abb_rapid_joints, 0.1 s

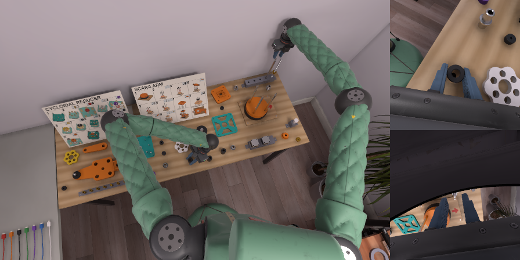R joints 95 19 -115 44 110 -77 3, 1073 -230 265, 0 0 -100, 34 -94 0, 28. L joints 77 39 -121 118 -99 96 31, 461 236 26, -37 53 -77, 82 57 0, 29. Torso joints 788. Base. Camera 170 178 1329, 35 3 -94, 8 -100 0
T_ROB_R: MoveAbsJ [94.6,18.7,-115.1,44.2,110.2,-76.6,2.7], vmax, fine, tool0;
T_ROB_R: g_MoveTo 27.6;
T_ROB_L: MoveAbsJ [77.1,39.0,-121.2,118.5,-99.3,96.1,30.8], vmax, fine, tool0;
T_ROB_L: g_MoveTo 28.8;
Set_torso [788.1];
Set_base [0.0,0.0,0.0];

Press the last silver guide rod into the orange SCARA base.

T_ROB_R: MoveAbsJ [94.7,18.8,-115.0,44.6,110.1,-76.3,2.4], vmax, fine, tool0;
T_ROB_L: MoveAbsJ [77.1,39.0,-121.2,118.4,-99.2,96.1,30.8], vmax, fine, tool0;
T_ROB_L: g_MoveTo 19.2;
Set_base [0.0,0.1,0.0];
